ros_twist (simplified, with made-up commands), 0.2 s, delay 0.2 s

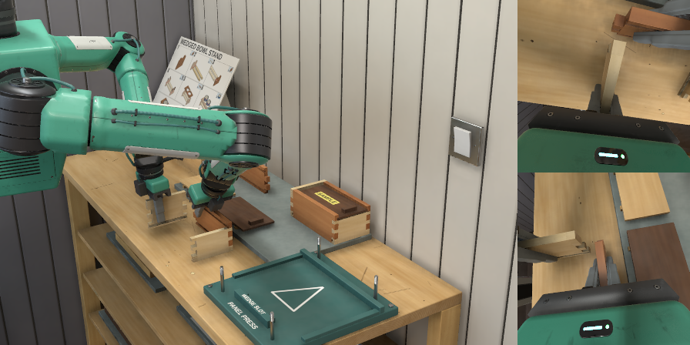R 489 147 49, -11 61 -79, 98 18 0, 12. L 378 167 47, 9 2 -100, 18 -98 0, 11. Base. Camera 46 -1525 861, 32 87 -38, 94 -35 -2

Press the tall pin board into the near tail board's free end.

right_twist: {linear: {x: 0.000, y: 0.000, z: 0.000}, angular: {x: 0.00, y: 0.00, z: 0.00}}
right_gripper: {position: 0.000}
left_twist: {linear: {x: 0.005, y: 0.000, z: -0.004}, angular: {x: 0.00, y: 0.00, z: 0.00}}
left_gripper: {position: 0.000}
cmd_vel: {linear: {x: 0.000, y: 0.000}, angular: {z: 0.00}}
